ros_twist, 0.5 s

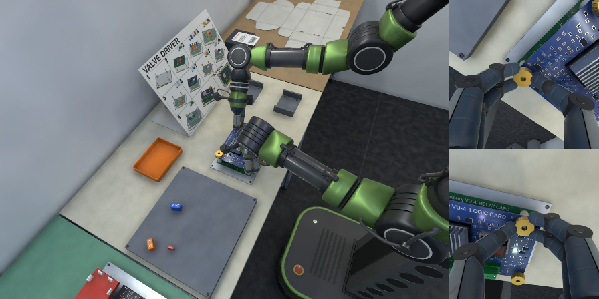R 564 -60 48, 2 -1 -100, 32 -95 1, 13, tips 0 -17 145, 12 14 146, -12 13 146. L 455 84 48, -3 1 -100, 62 -78 -2, 13, tips 0 17 145, 12 -14 146, -12 -14 146. Base. Camera 283 507 766, 31 -50 -81, -88 -46 -5

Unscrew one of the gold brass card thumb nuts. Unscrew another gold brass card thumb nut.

right_twist: {linear: {x: -0.001, y: 0.001, z: 0.000}, angular: {x: 0.00, y: 0.01, z: 0.40}}
right_gripper: {position: 0.000}
right_thumb: {thumb_x: 0.000, thumb_y: 0.000, thumb_z: 0.000}
right_index: {index_x: 0.000, index_y: 0.000, index_z: 0.000}
right_middle: {middle_x: 0.000, middle_y: 0.000, middle_z: 0.000}
left_twist: {linear: {x: 0.003, y: 0.000, z: 0.002}, angular: {x: 0.00, y: -0.01, z: 0.43}}
left_gripper: {position: 0.000}
left_thumb: {thumb_x: 0.000, thumb_y: 0.008, thumb_z: 0.004}
left_index: {index_x: 0.000, index_y: -0.007, index_z: 0.004}
left_middle: {middle_x: 0.000, middle_y: -0.005, middle_z: 0.002}
cmd_vel: {linear: {x: 0.000, y: 0.000}, angular: {z: 0.000}}
